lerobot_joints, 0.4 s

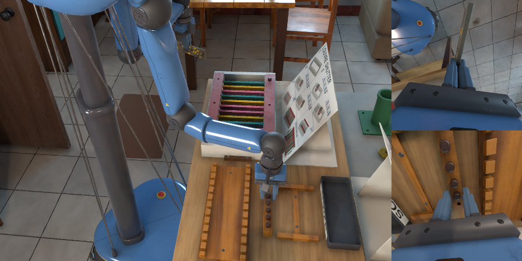R joints 52 4 95 0 -99 -114, 314 -518 46, 0 1 -100, -88 48 0, 28. L joints 23 -8 126 0 -114 -80, 352 331 145, 6 2 -100, 84 54 6, 7. Torso joints 802. Base. Camera -171 -1277 1118, 24 71 -66, 93 -36 -6
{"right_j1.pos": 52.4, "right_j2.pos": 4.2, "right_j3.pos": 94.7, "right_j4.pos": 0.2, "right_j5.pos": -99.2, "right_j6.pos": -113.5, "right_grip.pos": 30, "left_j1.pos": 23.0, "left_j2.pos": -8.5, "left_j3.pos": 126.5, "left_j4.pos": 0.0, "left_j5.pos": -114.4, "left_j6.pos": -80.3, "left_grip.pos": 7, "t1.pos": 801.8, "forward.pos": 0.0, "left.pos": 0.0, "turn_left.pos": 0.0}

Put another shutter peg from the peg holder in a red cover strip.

{"right_j1.pos": 52.4, "right_j2.pos": 4.2, "right_j3.pos": 94.7, "right_j4.pos": 0.1, "right_j5.pos": -99.1, "right_j6.pos": -113.5, "right_grip.pos": 0, "left_j1.pos": 23.0, "left_j2.pos": -8.5, "left_j3.pos": 126.5, "left_j4.pos": 0.0, "left_j5.pos": -114.4, "left_j6.pos": -80.3, "left_grip.pos": 0, "t1.pos": 801.8, "forward.pos": 0.1, "left.pos": -0.1, "turn_left.pos": 0.0}
